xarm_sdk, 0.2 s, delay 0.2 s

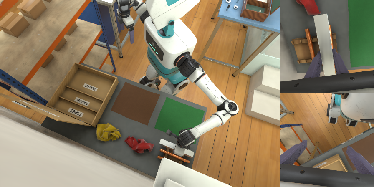R 241 -186 1128, 0 0 -100, 0 100 0, 128. L 325 581 908, 7 7 -100, -78 -61 -10, 32. Base. Camera 551 573 1983, -18 -36 -91, -87 49 -2
right.set_servo_cartesian([241.0, -186.4, 1127.8, -180.0, -0.1, -180.0])
right.set_gripper_position(850)
left.set_servo_cartesian([325.0, 580.6, 907.7, -174.4, 0.4, -51.8])
left.set_gripper_position(213)
base.move(0.0, 0.0, 0.0)

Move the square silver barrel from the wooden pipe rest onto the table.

right.set_servo_cartesian([241.0, -186.6, 1127.7, -180.0, 0.0, -180.0])
left.set_servo_cartesian([276.4, 529.9, 897.8, -177.0, 0.2, -51.8])
left.set_gripper_position(3)
